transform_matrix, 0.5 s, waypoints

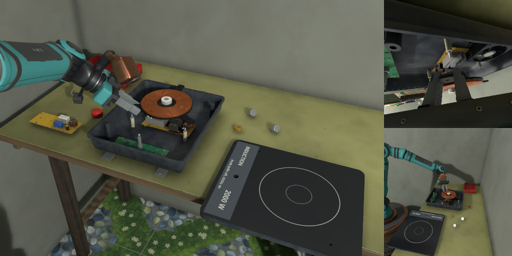R 673 351 73, 59 -42 -69, 58 81 0, 20. Base. Camera 175 -365 639, 57 56 -59, 71 -70 1
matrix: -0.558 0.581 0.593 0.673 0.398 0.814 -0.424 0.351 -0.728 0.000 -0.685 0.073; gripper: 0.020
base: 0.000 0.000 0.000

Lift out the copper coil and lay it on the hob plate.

matrix: -0.655 0.246 0.715 0.627 0.167 0.969 -0.180 0.168 -0.737 0.001 -0.676 0.090; gripper: 0.000
